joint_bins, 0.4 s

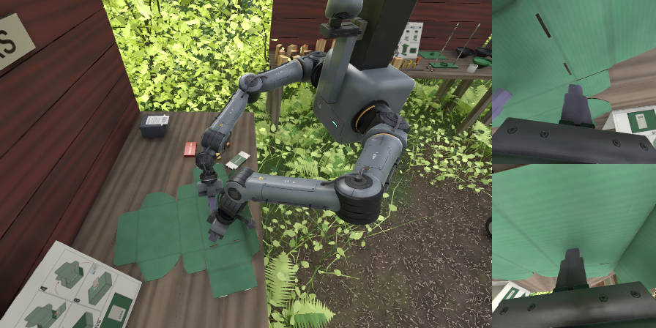R joints 86 -7 -114 46 -34 28 70, 602 173 33, 3 59 -81, -100 0 -3, 0. L joints 100 46 -113 89 -58 -8 100, 619 306 75, 37 0 -93, 50 84 20, 0. Torso joints 324. Base. Camera 626 721 855, -19 -67 -72, -97 25 2

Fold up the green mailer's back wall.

118 120 132 125 141 116 123 1 118 124 131 84 136 146 150 4 129 128 128 128
